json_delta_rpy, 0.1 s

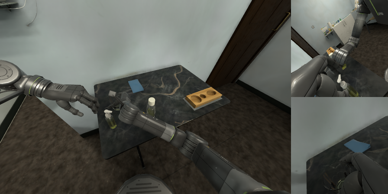R 568 159 67, 36 74 -58, 90 -43 0, 96, tips 15 -12 123, 21 104 125, 4 106 126, -13 107 121, -28 103 103. L 394 210 197, -4 -29 -96, -10 95 -28, 48, tips 15 -15 124, 24 -78 125, 6 -78 126, -10 -40 66, -21 -39 59. Base. Head -3 37. Camera 164 -2 511, 69 -4 -72, -5 -100 1

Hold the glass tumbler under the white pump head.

{}
